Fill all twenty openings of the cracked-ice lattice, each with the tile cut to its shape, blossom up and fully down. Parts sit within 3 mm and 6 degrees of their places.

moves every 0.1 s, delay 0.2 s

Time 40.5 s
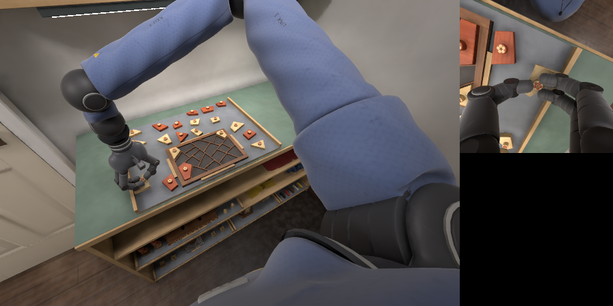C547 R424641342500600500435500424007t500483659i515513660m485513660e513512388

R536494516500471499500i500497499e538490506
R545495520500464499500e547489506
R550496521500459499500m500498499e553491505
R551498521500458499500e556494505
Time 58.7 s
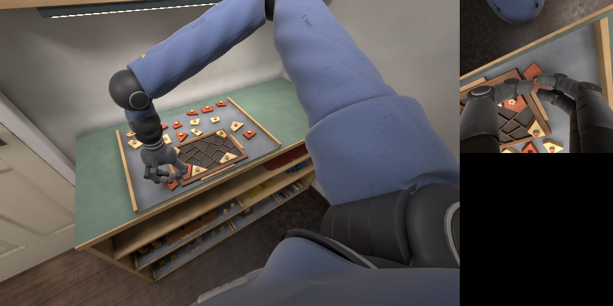C547 R446642346500600500400500493003t500485657i515511659m485511659e533513393

Rt500504501
Rt500502500i500499500m500499500
R499499499t500502499i500498499m500498499
Ri500498499m500497499
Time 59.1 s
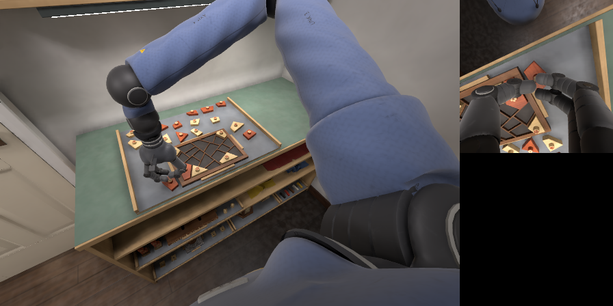C547 R447640345500600500400500493000t500489659i515507660m485507660e533512393

Rt500502499
Rm500498499
R500501499t500499500i500501500m500501500
R500505499t500492501i500509500m500510500
R500507499t500485501i500517501m500513500
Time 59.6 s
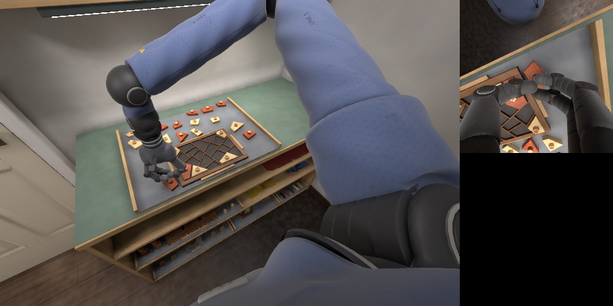C547 R446640345500600500400500493000t500491658i515506660m485505660e533512393

R500505499t500485501i500518501m500518501
R500502499
Rt500495500i500506500
R499500498m500503500
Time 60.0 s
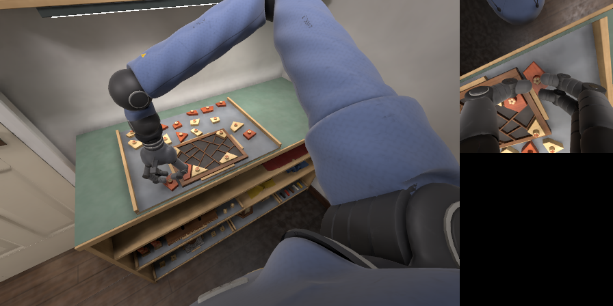C547 R447643346500600500400500493021t500477659i515521660m485520660e533514393

hold
hold
hold
hold
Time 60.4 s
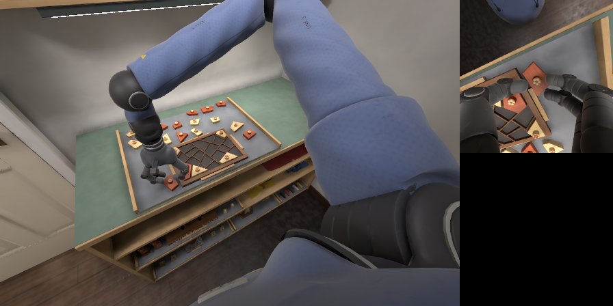C547 R446644345500600500400500493029t500473659i515525660m485525660e532515393

R501505499t500507500i500495500m500495500
R501511500
R501512500i500495500m500495500
R500509499t500503500i500495500m500495500
R500505499501500501500t500502500i500495500m500495500
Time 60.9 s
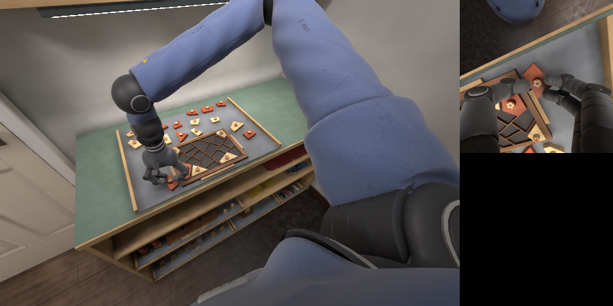C547 R447647346501600500400501493018t500480659i515521660m485520660e532517394

Rt500502500i500495500m500495500
Rt500503500i500495500m500495500
Rt500503500i500495500m500495500
Rt500504500i500495500m500495500
